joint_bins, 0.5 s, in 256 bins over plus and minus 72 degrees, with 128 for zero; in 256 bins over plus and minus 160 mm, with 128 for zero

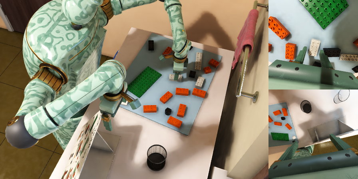R joints 159 55 -108 111 -101 129 -171, 442 -266 1051, 0 0 -100, 0 -100 0, 110. L joints 115 44 -115 104 115 -83 98, 536 222 738, -2 0 -100, -26 96 0, 44. Torso joints 155. Base. Camera 701 -678 1868, -24 53 -82, 92 38 -2

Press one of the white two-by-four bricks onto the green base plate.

128 128 128 128 128 128 128 255 128 128 128 128 128 128 128 102 128 128 128 128
